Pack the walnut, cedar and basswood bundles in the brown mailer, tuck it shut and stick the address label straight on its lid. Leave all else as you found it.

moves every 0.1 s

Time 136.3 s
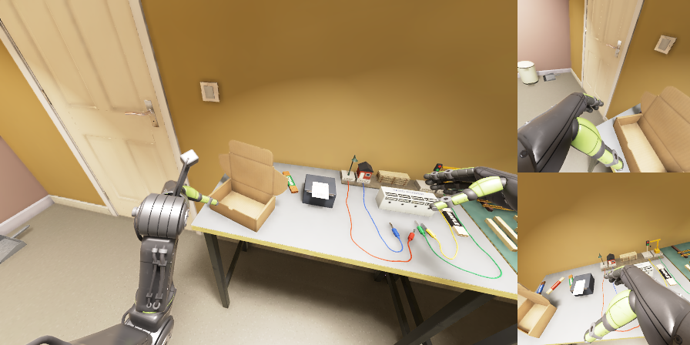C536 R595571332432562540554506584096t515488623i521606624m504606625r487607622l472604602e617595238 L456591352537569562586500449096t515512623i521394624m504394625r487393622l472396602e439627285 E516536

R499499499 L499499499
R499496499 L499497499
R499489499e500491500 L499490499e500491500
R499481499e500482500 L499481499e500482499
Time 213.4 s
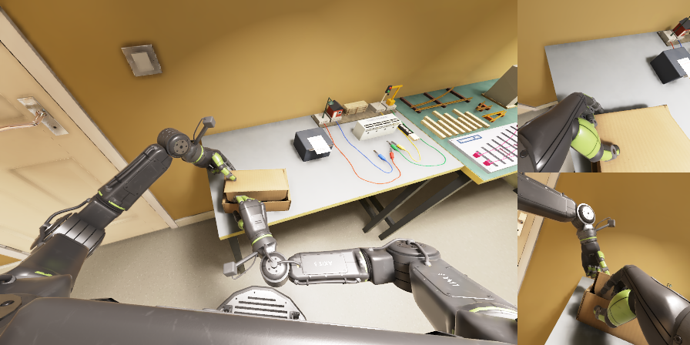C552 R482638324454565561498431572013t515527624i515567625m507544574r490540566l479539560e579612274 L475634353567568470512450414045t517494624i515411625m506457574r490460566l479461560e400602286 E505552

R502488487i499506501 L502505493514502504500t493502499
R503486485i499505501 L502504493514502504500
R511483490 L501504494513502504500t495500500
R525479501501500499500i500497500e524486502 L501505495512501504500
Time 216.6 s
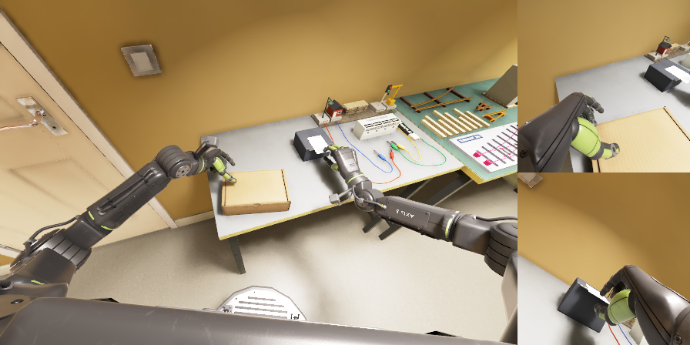C552 R564635377477556580486417554007t515531624i515562625m507544574r490540566l479539560e610586272 L475631354559580497512488401044t516492625i515411625m506457574r490460566l479461560e395603278 E505552

R496499512t500503500i501495500 L498489498517502500500
R497499508t500504500i501495500 L499492497517502500500
R498499503i501495500 L499494497517502500500
Rt500504500i500495500 L499494498518502500500
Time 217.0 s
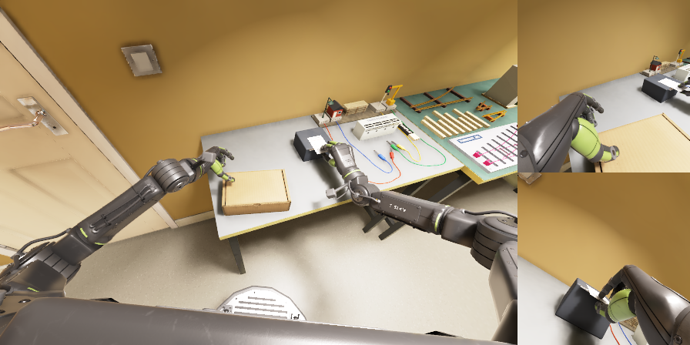C552 R563635381477556580486417554000t515535624i516556626m507544574r490540566l479539560e607587275 L475627354559579516509514401047t515496624i515411625m506457574r490460566l479461560e392605271 E505552

Rt500504500i499500500 L499495497518501500500
Rt500504500i500501499 L500496497515501500500
Rt500506500 L500496498511501500500
Rt501502499i501495499 L500497499507501500500
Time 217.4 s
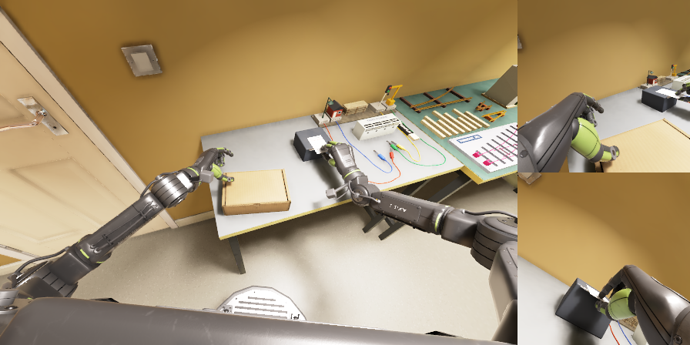C552 R563635381478556580485417554000t515538625i516557626m507544574r490540566l479539560e607587275 L474625354559574532506535407047t515496624i515411625m506457574r490460566l479461560e393609263 E505552

Rt501505498i502489498m500500498r500500499l500500498
Rt501505498i502488497m500500497r500500497l501500497
Rt500506498i501491497
Rt500507498m500500497r500500497l501501497
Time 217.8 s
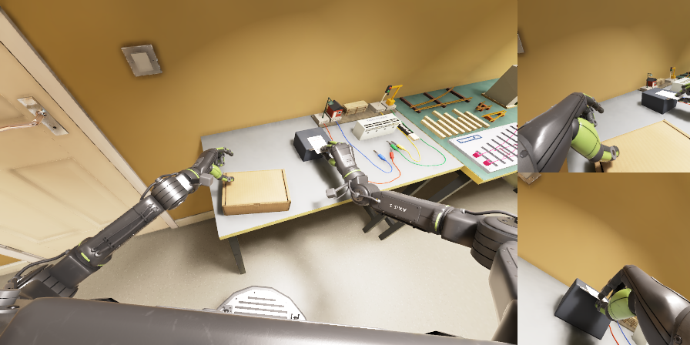C552 R563635381478555580486417554000t515538624i517554626m507544572r490540563l479539557e607587275 L475625354560573534506538408047t515496624i515411625m506457574r490460566l479461560e393610262 E505552

Rm500500497r500500497
Rm500500497l500500498
Rm500500497r500500497l500500498 L499500499
Rm500500497l500500498
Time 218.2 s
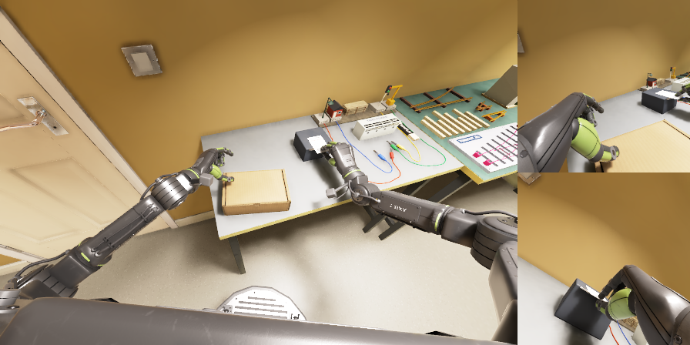C552 R563635381478555580486417554000t515539624i516554626m507544568r490540560l479540555e607587275 L474625354560573534506538408047t515496624i515411625m506457574r490460566l479461560e393610262 E505552

Rm500500497r500501498
Rl500501499
hold
R500500499m500501499r499501499l500501499 Lt500494500i500506500
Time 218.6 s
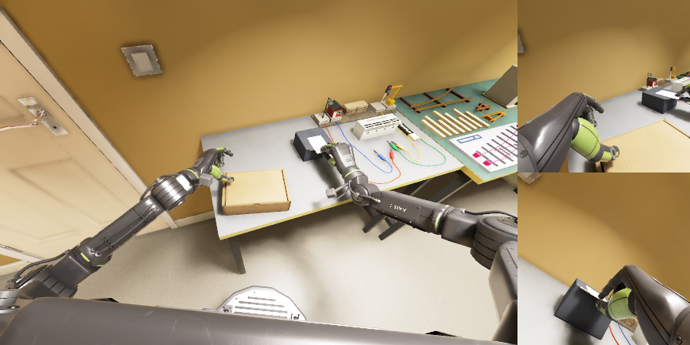C552 R563635381478555580486417554000t515539624i516554626m507544565r490541558l479541553e607587275 L474625354560573534506538408047t515496624i515411625m506457574r490460566l479461560e393609262 E505552

R500496499 Lt500488500i500512500
R500491499 Lt500488500i500512500
R500488499 Lt500489500i500512500
R500484498 Lt500491500i500507500
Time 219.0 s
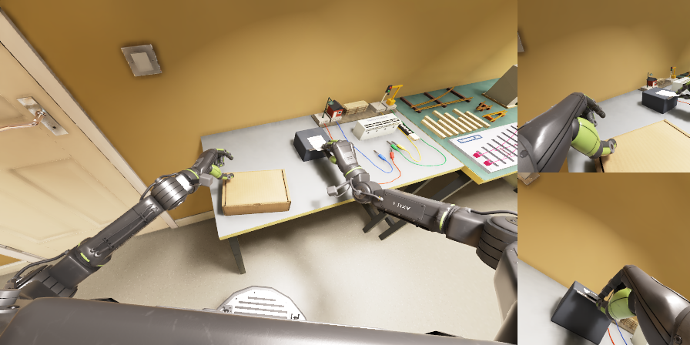C552 R563631381478556580485417554000t515540624i517552625m507545565r490541558l478541552e609586274 L474625354560573533506537407026t515482624i515425625m506457574r490460566l479461560e393609262 E505552

R500477498 Lt500492500i500505500
R498470498 Lt500498500i500504500
R493465495500501500500e511484496 Lt500497500
R488463491500502500500e511482496 Li500504499l500500499
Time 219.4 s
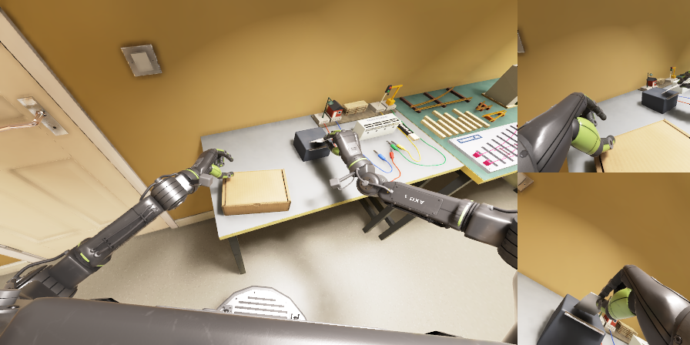C552 R561618380478556580486417554000t515540624i517552625m507545565r490541558l478541552e613581273 L474625354560573534506538408019t515477624i515430625m507457574r490460566l479461560e392609262 E505552

R478471485499503501500 Li500501500l500499500
R468483478499504502500 Lt500497499i500504499m500500499l500500499
R463492475499505502500 Lt501500500i500499501m499500500l500500501
R463497475498505502500 Lt500501500
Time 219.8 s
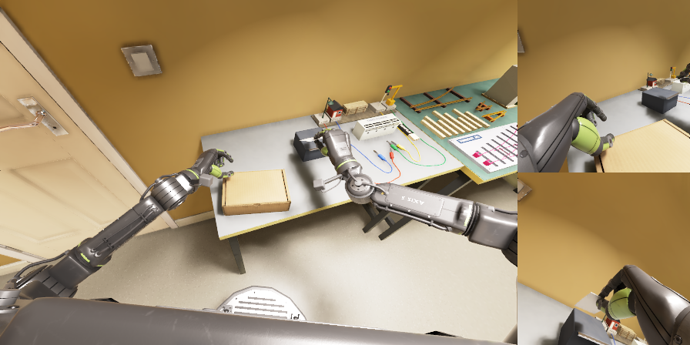C552 R547612371482557580492418557000t515540624i517552625m507545565r490541558l478541552e613579272 L474626354560573534506538408016t515475624i515431625m506457574r490460566l479461559e393609262 E505552

R463500475498505502500e487511511 Lt500501500i500499500m500500501
R463502475499505502500e483513513
R463502475499505502500
R463502475498505502500
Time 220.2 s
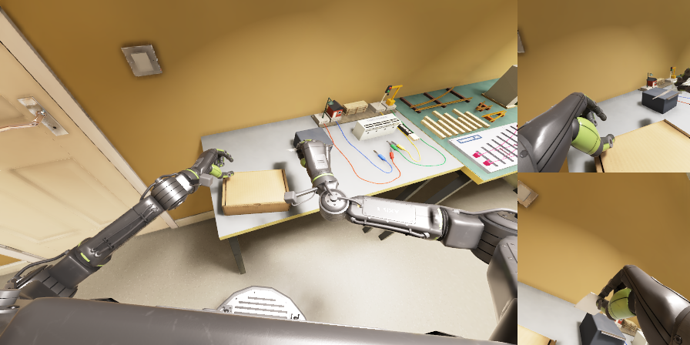C552 R531614361486558580499419559000t515540624i517552625m507545565r490541558l478541552e607586277 L474626354560573534506538408016t515476624i515431625m506457574r490460566l479461560e393609262 E505552

R463502475498505502500
R463501475499505502500e470521512
R463501475499505502500e467521512
R463502476499505502500e464522510
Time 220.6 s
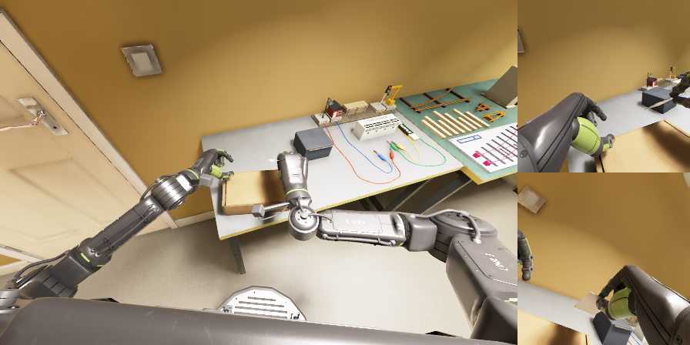C552 R514615350491560579506421561000t515540624i517552625m507545565r490541558l478541552e594595282 L474626354560573534506538408016t515476624i515431625m506457574r490460566l479461560e393609262 E505552

R464502476498505502500e461523507
R465501476498505502500e460522504
R471501479499504502500e465517502
R479501485499503502500e474511501
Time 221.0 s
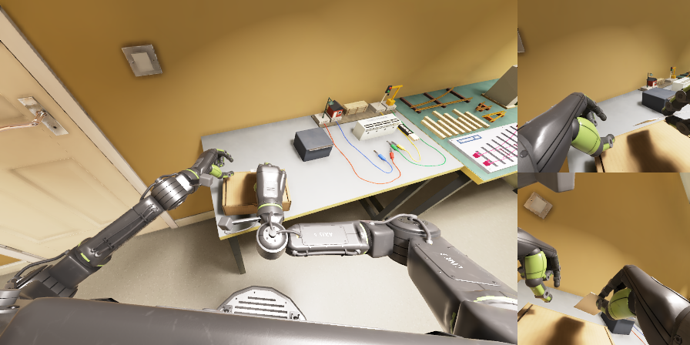C552 R500616341494562579512422562000t515540624i517552625m507545565r490541558l478541552e578604285 L474626354560573534506538408016t515476624i515431625m506457574r490460566l479461560e393610262 E505552

R490500492
R498499497
hold
hold
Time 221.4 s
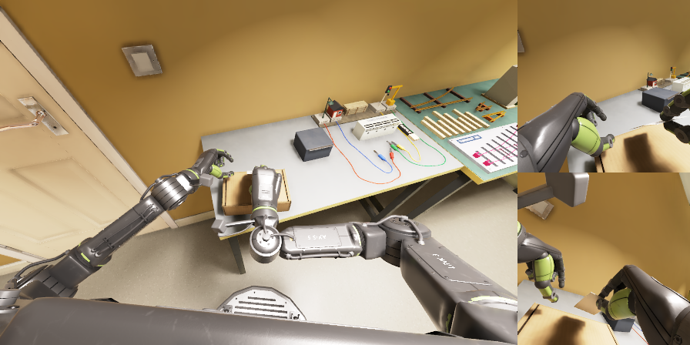C552 R498616340495562578513423562000t515540624i517552625m507545565r490541558l478541552e574606285 L474626354560573534506538408016t515476624i515431625m506457574r490460566l479461560e393610262 E505552

hold
hold
R499504500501499498500
R498509501501497496500
R498512501500496497500
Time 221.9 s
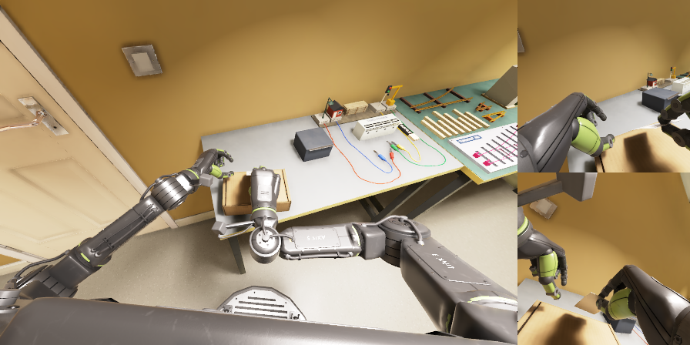C552 R498619341495562579510422562000t515540624i517552625m507545565r490541558l478541552e574606284 L474626354560573534506538408016t515476624i515431625m506457574r490460566l479461560e393610262 E505552

R499511501500497497500 L502499500
R499510500 L508500500
R500509498 L515502500
R501510494 L521504501
